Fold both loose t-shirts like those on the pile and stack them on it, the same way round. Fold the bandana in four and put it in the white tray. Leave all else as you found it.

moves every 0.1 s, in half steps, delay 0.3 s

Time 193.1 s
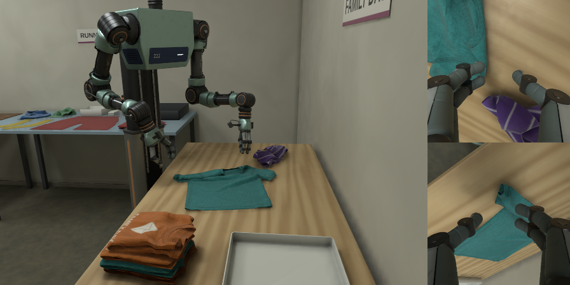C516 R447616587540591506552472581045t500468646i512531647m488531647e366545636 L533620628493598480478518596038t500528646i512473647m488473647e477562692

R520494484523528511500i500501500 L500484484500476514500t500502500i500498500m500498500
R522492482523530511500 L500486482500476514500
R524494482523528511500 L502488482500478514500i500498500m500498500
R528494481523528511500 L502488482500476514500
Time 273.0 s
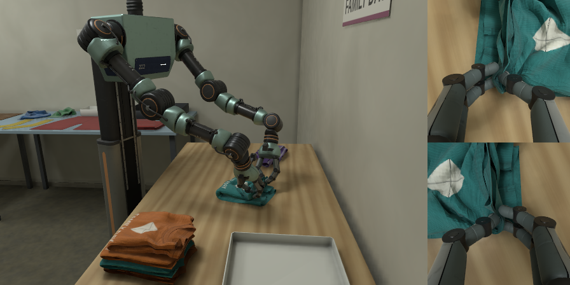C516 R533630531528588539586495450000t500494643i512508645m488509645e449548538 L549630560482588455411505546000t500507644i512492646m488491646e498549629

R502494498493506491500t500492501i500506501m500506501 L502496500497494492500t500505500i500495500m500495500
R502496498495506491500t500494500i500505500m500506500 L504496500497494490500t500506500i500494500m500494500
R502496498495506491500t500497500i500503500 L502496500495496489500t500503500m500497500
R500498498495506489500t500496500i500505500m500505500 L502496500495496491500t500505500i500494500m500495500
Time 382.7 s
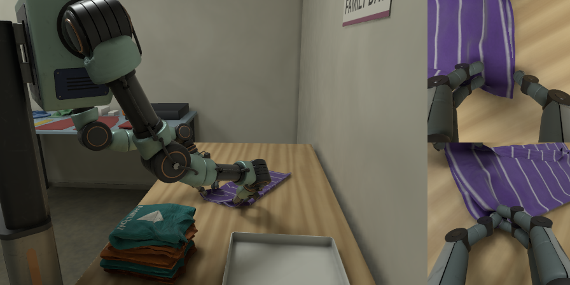C516 R523633525486568572582467546000t500496644i512505646m488507646e469564440 L493631546543588480436514424041t500530645i512471647m488471647e400569517

hold
R498498504 L498498504 B499499499
R495498513500498500500 L493498511500498500500 B498497496
R489498525 L487498523 B497494493
R486496537502496500500 L482498532500496500500 B496491489
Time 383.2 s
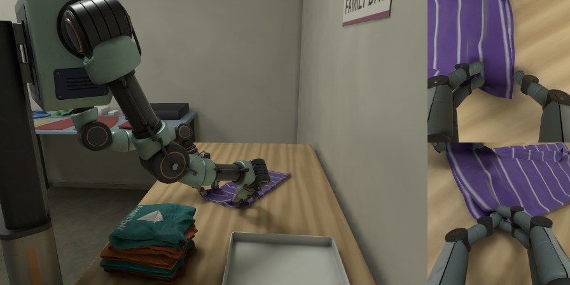C516 R522632525486568572582467546000t500496644i512505646m488507646e469565440 L493631546543588480436514424041t500530645i512471647m488471647e400569517

R483498544502494500500 L480498538500494500500 B494489487
R485498549500494500500 L479498544500494500500 B493488485
R480498552500494500500 L477498546500494500500 B493488485
R483496550500494500500 L477498546500494500500 B494488485
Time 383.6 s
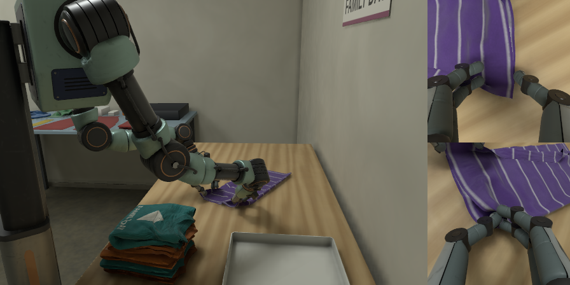C516 R522632526486568572582467546000t500496644i512505646m488507646e470563440 L493631546543588479436513424041t500530645i512471647m488471647e399569518

R485496545500494500500 L480498538500494500500 B495490487
R488498535 L485498531 B496492489
R492498521500498500500 L492498519500498500500 B497495493
R495498510 L495500510
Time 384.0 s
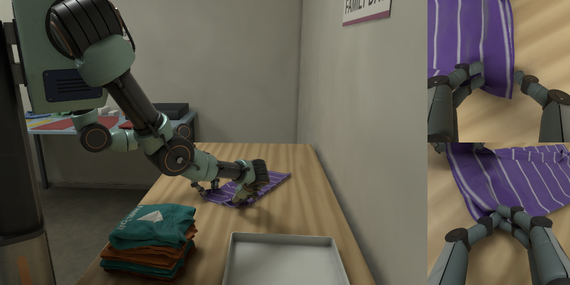C516 R522632525486568572582467546000t500496644i512505646m488507646e472559439 L493631546543588479436513424041t500530645i512471647m488471647e398569519

hold
R496498500
hold
hold
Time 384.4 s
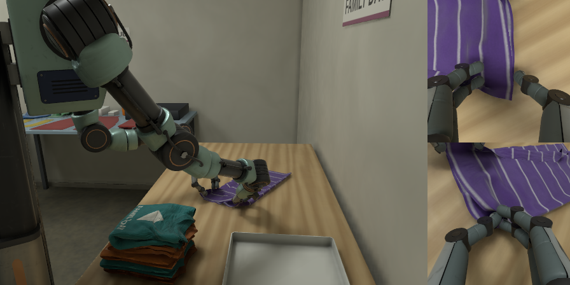C516 R522632525486567572583467546000t500496644i512505646m488507646e475556439 L493631545543588479436513424041t500530645i512471647m488471647e398569520

hold
hold
L498498496505498509500
L499500492510498517500
